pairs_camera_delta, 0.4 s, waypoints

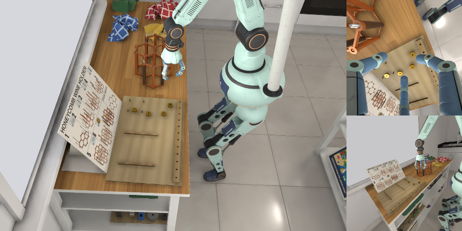R -14 -202 1521, -6 65 75, 49 68 -55, 60, tips 0 -45 147, 30 17 147, -30 17 147. Base. Camera 1189, 6 -66 -75

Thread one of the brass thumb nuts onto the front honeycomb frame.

position x=+4 y=+89 z=+23 rotation rx=+0.9 ry=-15.7 rz=-18.1 grip=-21 thumb thumb_x=+0 thumb_y=+11 thumb_z=+0 index index_x=-8 index_y=-5 index_z=-1 middle middle_x=+9 middle_y=-5 middle_z=-1
